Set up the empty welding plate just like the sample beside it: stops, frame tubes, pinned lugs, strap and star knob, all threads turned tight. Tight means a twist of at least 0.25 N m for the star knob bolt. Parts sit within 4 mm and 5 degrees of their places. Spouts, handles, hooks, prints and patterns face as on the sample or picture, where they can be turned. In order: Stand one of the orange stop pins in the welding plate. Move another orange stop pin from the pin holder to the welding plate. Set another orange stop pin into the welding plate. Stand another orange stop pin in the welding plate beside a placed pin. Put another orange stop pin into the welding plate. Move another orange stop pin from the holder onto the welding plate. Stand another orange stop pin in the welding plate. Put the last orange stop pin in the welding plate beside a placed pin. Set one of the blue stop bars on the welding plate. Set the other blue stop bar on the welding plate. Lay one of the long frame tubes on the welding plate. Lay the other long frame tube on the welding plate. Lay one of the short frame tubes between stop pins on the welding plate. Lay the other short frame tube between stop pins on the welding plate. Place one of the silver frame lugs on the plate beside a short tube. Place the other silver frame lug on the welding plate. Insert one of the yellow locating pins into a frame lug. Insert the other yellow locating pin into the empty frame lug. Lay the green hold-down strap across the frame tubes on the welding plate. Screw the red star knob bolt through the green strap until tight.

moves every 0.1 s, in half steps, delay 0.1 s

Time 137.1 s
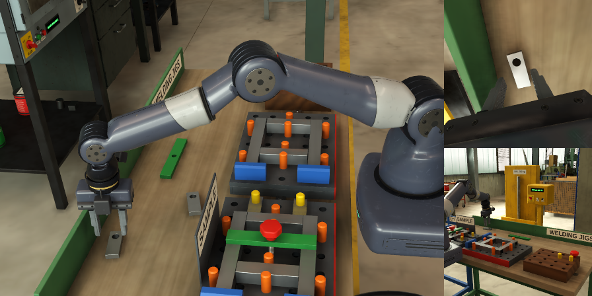C533 R425700479494600502600506503046e508611489

hold
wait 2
R503496502
R505496503
hold
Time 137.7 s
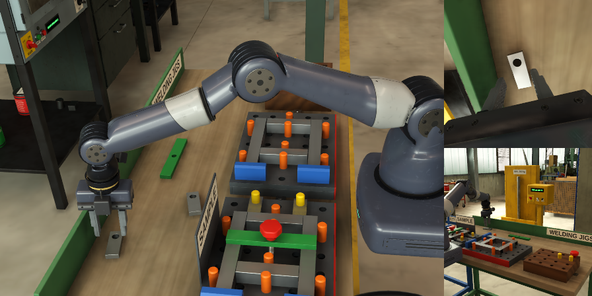C533 R425700480494600501600506503046e508612489

hold
hold
R503514499
R504530498
R504538498500502500500
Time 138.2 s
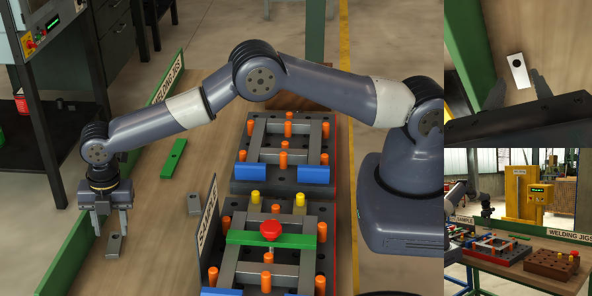C533 R425702480494600501600506503046e508612489

R501532498500502500474
R501520498
R502508501
hold
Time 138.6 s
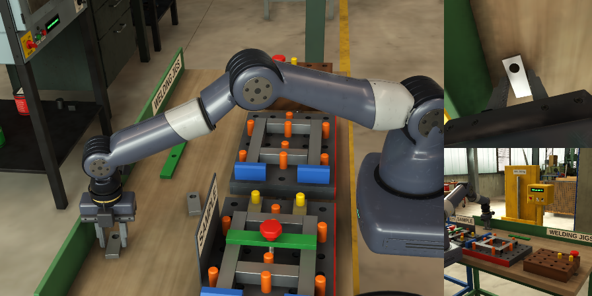C533 R425709479494600502600506502030e507616488

hold
R503480502
R507454504
R513422513
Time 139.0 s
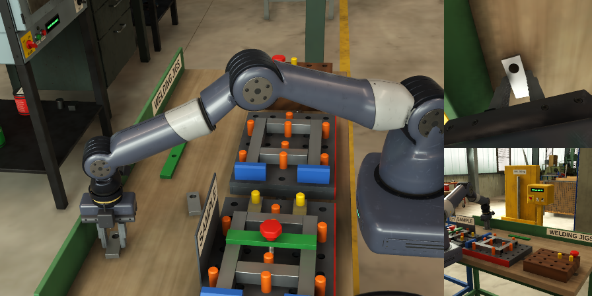C533 R426706479494600502600506502029e508613489

R521406526
R538412544500502500500
R554428560500504500500
R563450572500504500500
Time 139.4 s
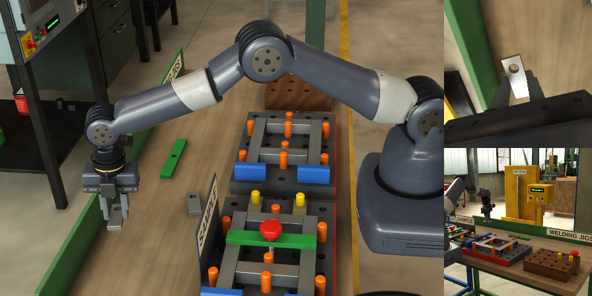C533 R430690485494600502600506501029e513600492

R567468580498504499500
R571484585498504499500
R572492583500504500500
R574496584501504498500
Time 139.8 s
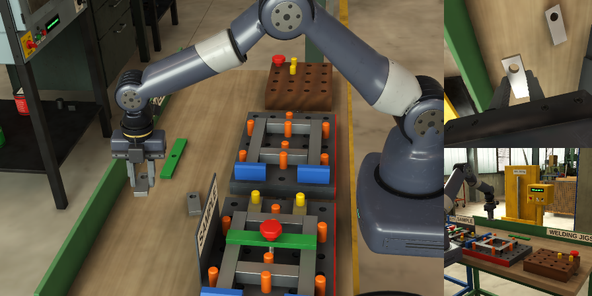C533 R444683501494600501600506498029e524584500

R574498584501504498500
R571498585500504500500
R572498583500504500500
R572498583501504498500
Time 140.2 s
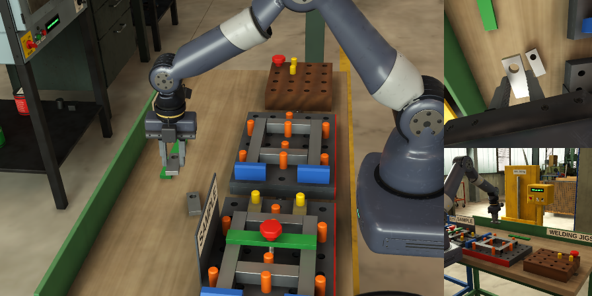C533 R460683520494600501600506495029e533575509

R570496582501504498500
R572496583500504500500
R572498583502504501500
R572498583502504501500
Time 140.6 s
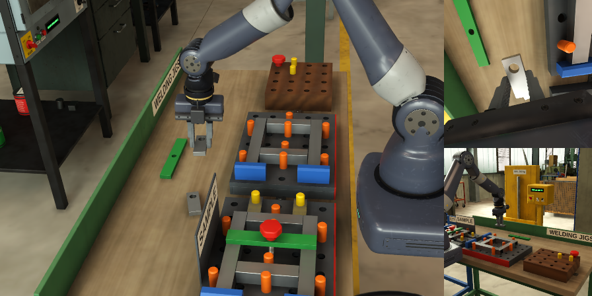C533 R475683539494600501600506492029e542570517

R570498582500504500500
R571498585501504498500
R570498582501504498500
R570498582500504500500
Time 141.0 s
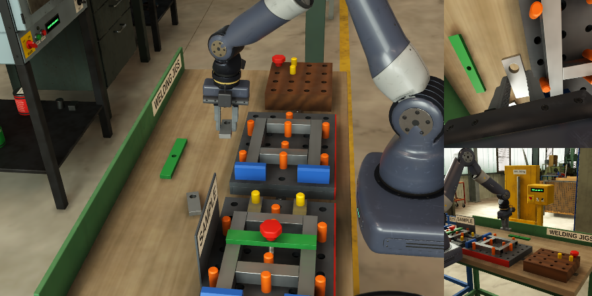C533 R493683560494600502599506489029e552566526

R570498582500504500500
R572500583501504498500
R570504582501504498500
R569510581500504500500
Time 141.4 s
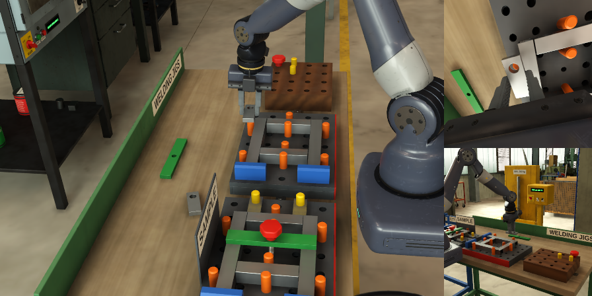C533 R509683578494600502599506486029e558567535

R565518576502504501500
R546524557
R527528532501502498500
R511516512
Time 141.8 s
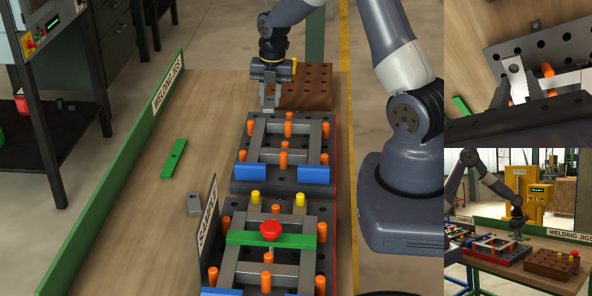C533 R521688593494600502598506484029e561570543

R503504502
hold
hold
hold
hold
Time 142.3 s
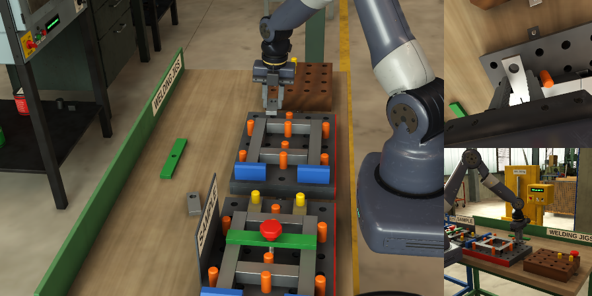C533 R521689593495600503598506483029e560570543

R498498496
hold
hold
hold
R502512504
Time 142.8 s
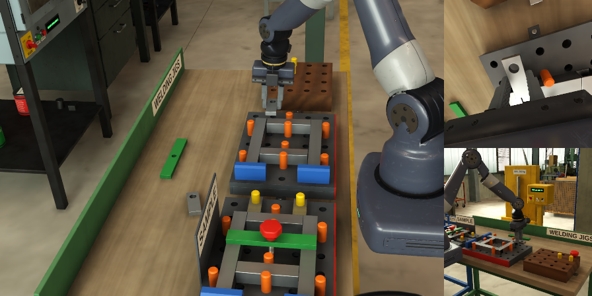C533 R521689593495600503598506483029e560570543

R503526507
R501534506
R500536500
R499528497
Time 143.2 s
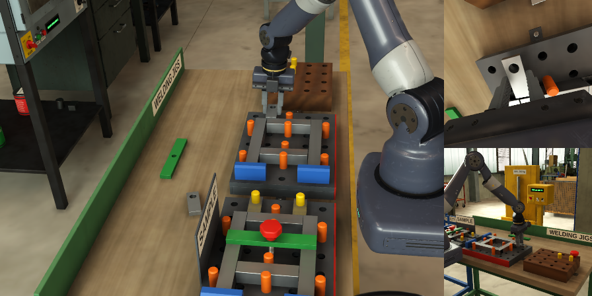C533 R521696594495600503598506483029e559573546

R501518496
R501508498
hold
hold
R501502498499500502510
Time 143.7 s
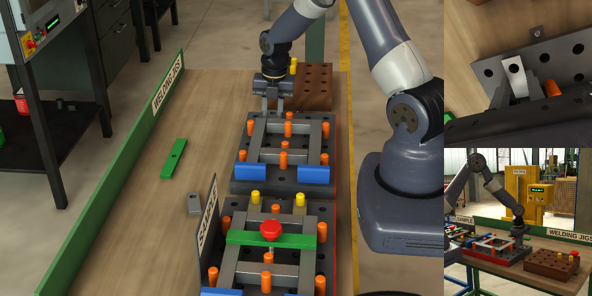C533 R521699594495600503598506483029e557575548

R501502498499500502506
R501502498500500500500
hold
R501488498500500500511
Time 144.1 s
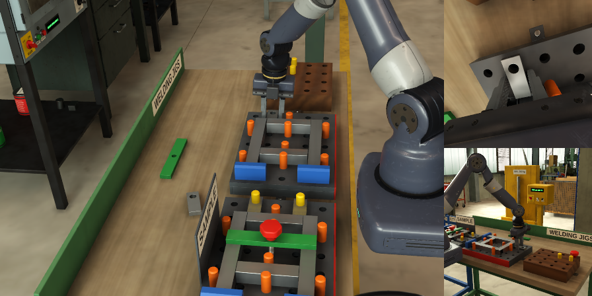C533 R521700594494600502598506483035e557575548

R501466498
R491448485500498500500
R476438460500496500500
R462442437501494498500
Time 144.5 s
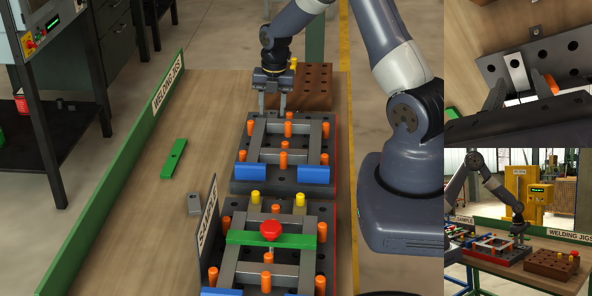C533 R520693593494600502598506484046e559572545

R452460423499492497500
R446478414498490499500
R443488412498490499500
R445496413499490497500
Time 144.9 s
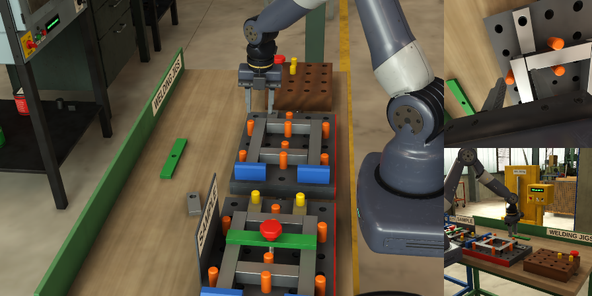C533 R508684574495600502599505491046e556566531

R445498413499490497500
R443498412498490499500
R443498412498492499500
R445500413498492499500
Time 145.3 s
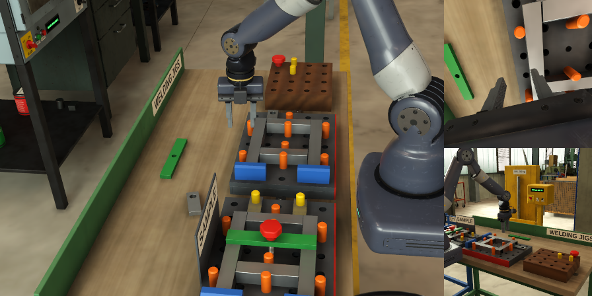C533 R495683555497600502600503498046e550566522

R445500413498490499500
R445500413498490499500
R445502413498490499500
R444510415500490500500
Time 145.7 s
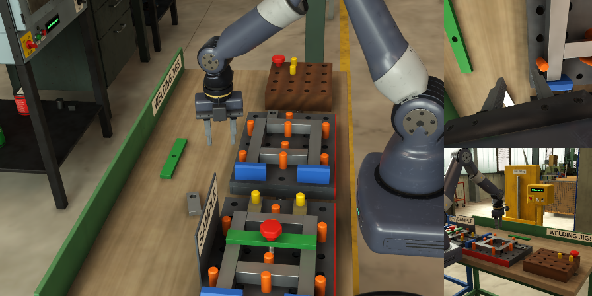C533 R483684535499600501600501505046e543568514

R445520416500490500500
R451536425497492501500
R459556435497494501500
R472562455498496499500
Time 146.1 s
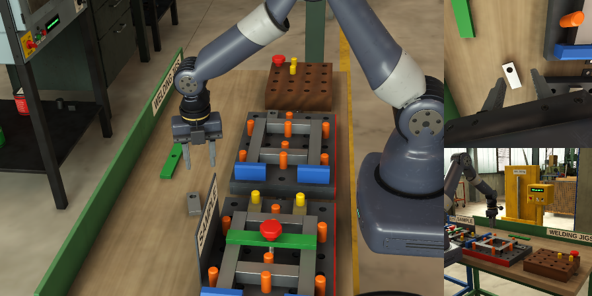C533 R471690517499600501599501512046e533575508

R484554477
R494534494499498502500
R501514498
hold
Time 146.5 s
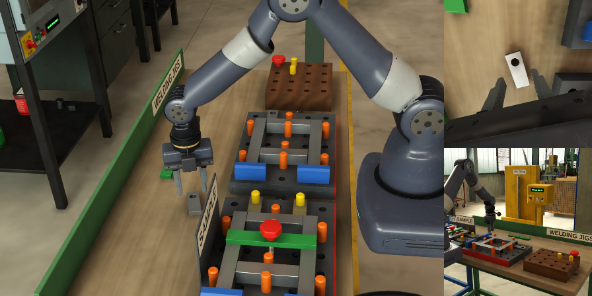C533 R468701513500600500599500514046e527580506

R503498502
hold
hold
hold
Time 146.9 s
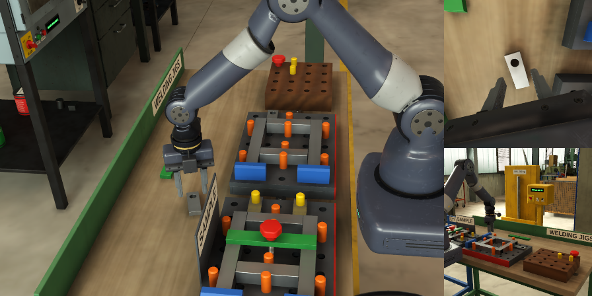C533 R468701513500600500599500514046e527580507

hold
R503498502
hold
R502498501
hold
R500502500
R500516500
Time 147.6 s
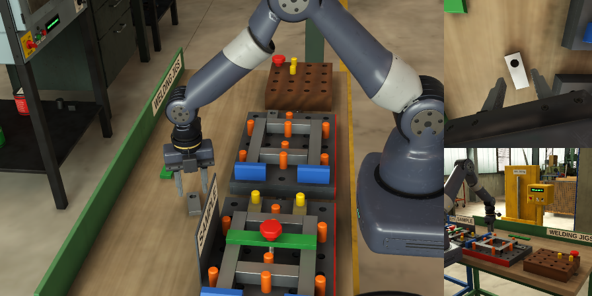C533 R468701513500600500599500514046e527580507

R500530500500502500500
R501534498
R501530498500500500473
R503520499
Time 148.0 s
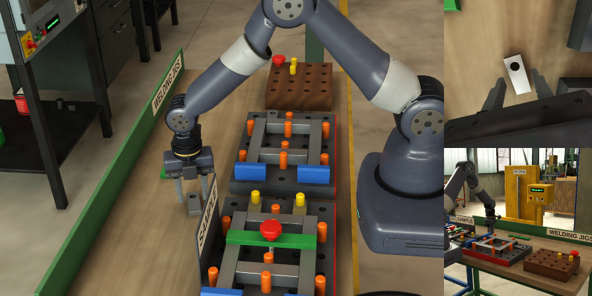C533 R468706513500600500599500513046e525583507

R502510501
hold
hold
hold
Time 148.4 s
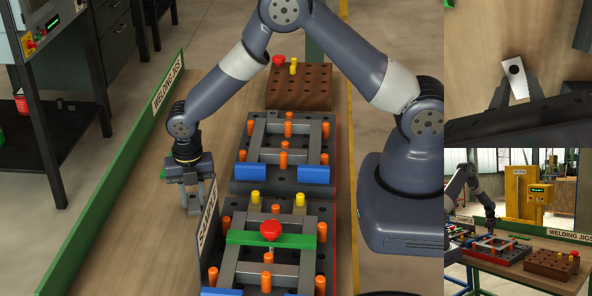C533 R468709512500600500599500513029e523585507

hold
R502478501
R505456503
R514428512500502500500
R526410522
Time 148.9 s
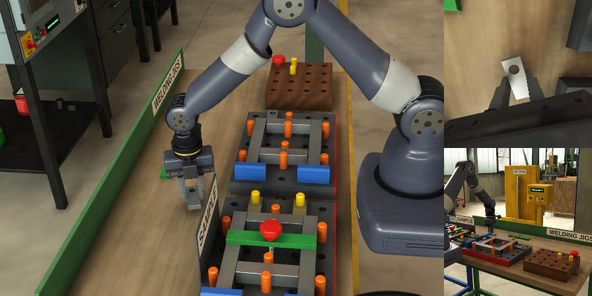C533 R468703513500600500599500513029e525582507

R541414539500504500500
R556430553500506500500
R568452564500508500500
R574470570500508500500
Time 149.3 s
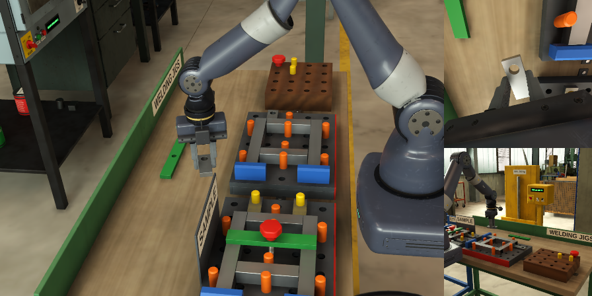C533 R480685525499600500600501508029e542568511

R574484573501508498500
R576492574501508498500
R578498575500508500500
R578498575500508500500
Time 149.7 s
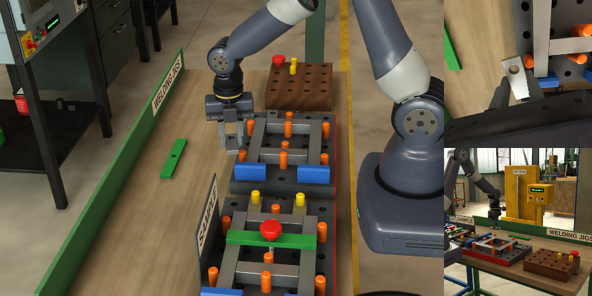C533 R494683539500600500600500503029e550565516

R578498575501510498500
R578500575501510498500
R578500575500508500500
R576498574500508500500
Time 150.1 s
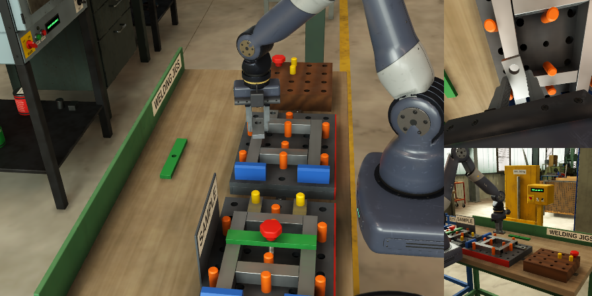C533 R511683555500600500600500496029e558562522

R578498575501508498500
R576498577501508498500
R575500576500508500500
R575504576502508501500
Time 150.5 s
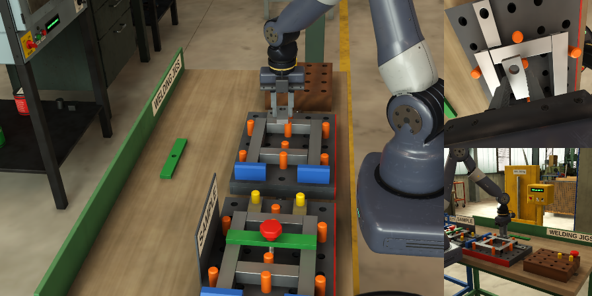C533 R528683572500600500599500490029e566561528

R574512573503508499500
R567518568501508498500
R548524551
R528528530500502500500
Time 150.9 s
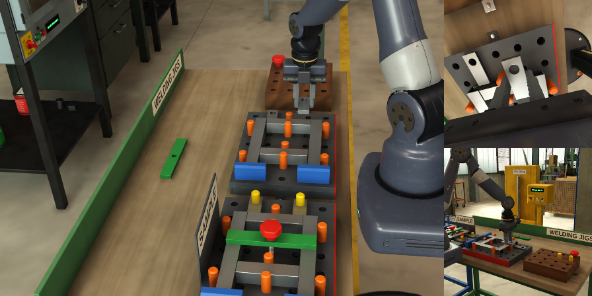C533 R545687588500600500599500484029e572564539

R511518512
R502504504
hold
hold
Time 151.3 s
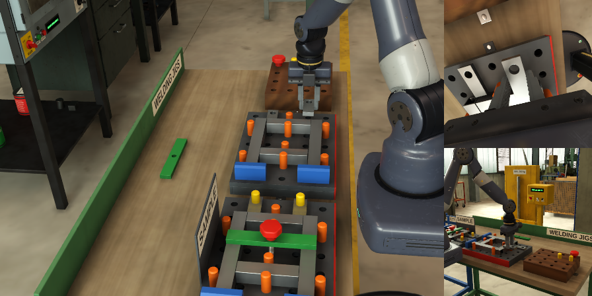C533 R546690590500600500599500484029e571565541

hold
hold
R499500497
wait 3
R499512502501502498500
R498526506
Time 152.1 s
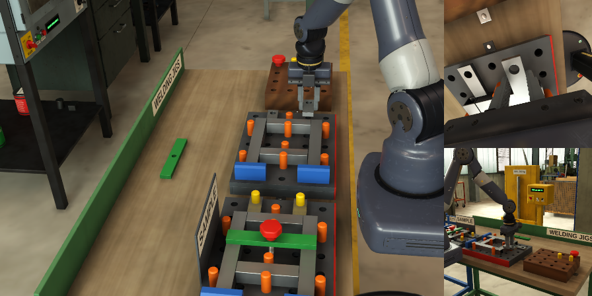C533 R546690590500600500599500483029e571566542

R499534504
R500534500
R499528497
R499518497
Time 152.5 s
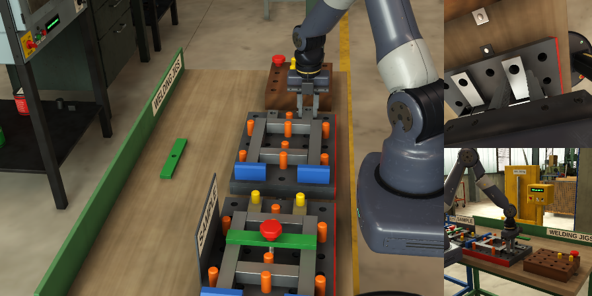C533 R546698590500600500598500483029e568570547

R501508498
hold
hold
R501502498500500500510
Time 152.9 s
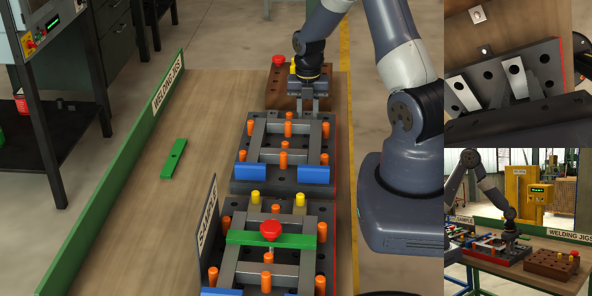C533 R546700590500600500598500483029e568570548

R501502498500500500506
hold
hold
R500488500
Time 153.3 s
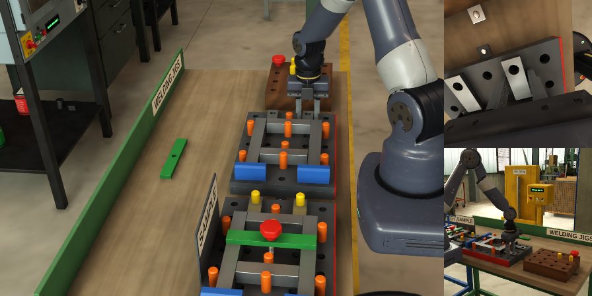C533 R546700590500600500598500483035e568570548

R500466500
R500446514
R499434542
R498438568
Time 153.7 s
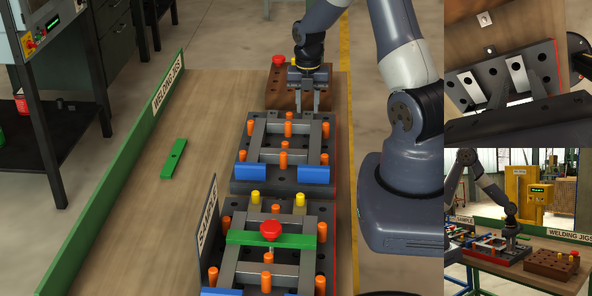C533 R546690594500600500598500483035e571567544

R497456589
R494474599
R494486604
R496494605
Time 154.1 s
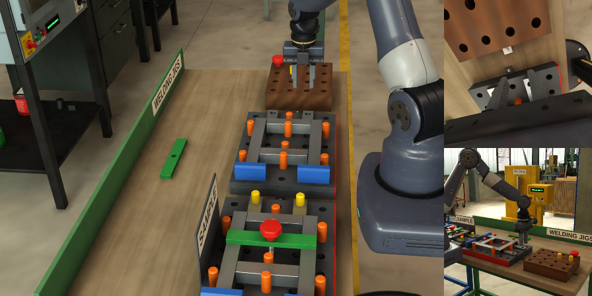C533 R545683615500600500598500483035e571572553

R496498605
R497498603
R496500605
R494502604
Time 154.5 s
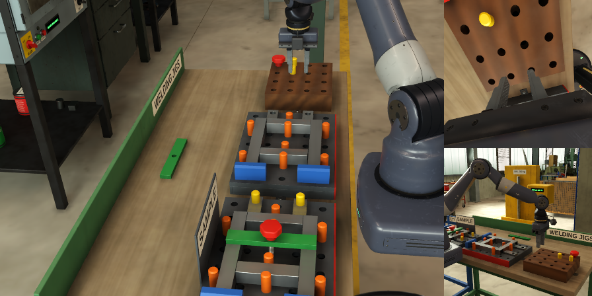C533 R544683639501600500598499483035e569586567

R494504604
R495510588
R496516560
R498512532
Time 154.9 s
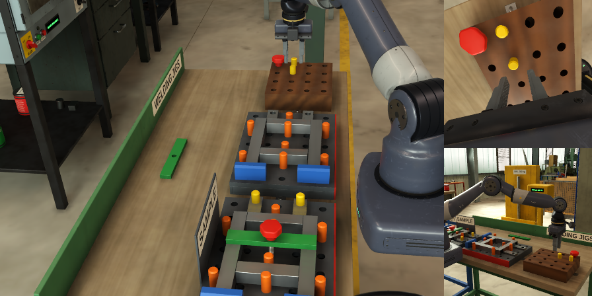C533 R543686657501600499598499483035e567605579

R500502512
hold
hold
hold
hold
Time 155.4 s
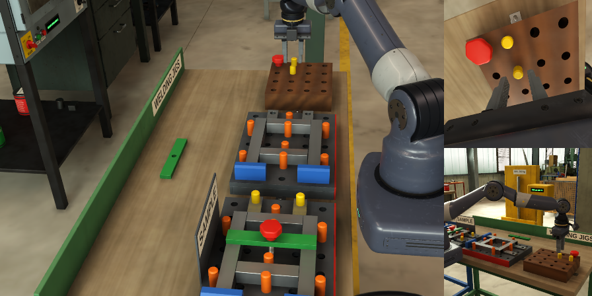C533 R543686659500600500598500483035e567607580

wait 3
R499514497
R501530496501498503500
R501536498
R501530498500500500474
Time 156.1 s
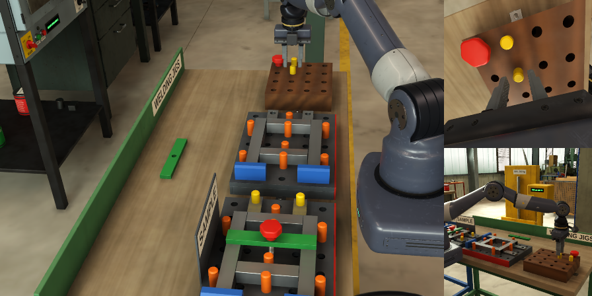C533 R543692659499600500599501483035e567609581

R499520497
R499508497
hold
hold
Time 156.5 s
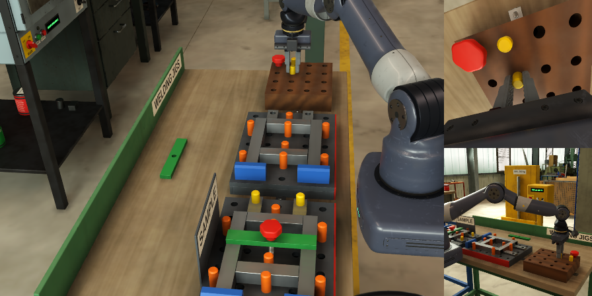C533 R543695659500600500599500483018e567610581

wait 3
R501480498
R501460498
R501444498
R500444493
